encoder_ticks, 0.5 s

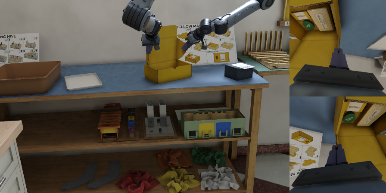R joints 20 37 -84 102 35 -48 43, 430 -101 1025, 73 14 -67, -22 97 -3, 6. L joints 0 37 -43 108 -3 -47 39, 447 150 1042, 62 -20 -76, 35 93 4, 2. Torso joints 722. Base. Camera -1012 1045 1392, 81 -47 -34, -52 -85 -5
2276,2473,1095,3214,2450,1500,2539,6,2048,2471,1562,3278,2012,1509,2487,2,722,0,0,2048

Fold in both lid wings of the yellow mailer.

2231,2308,1040,3078,2807,1512,2417,0,2016,2389,1441,3240,2423,1541,2339,0,722,0,0,2048
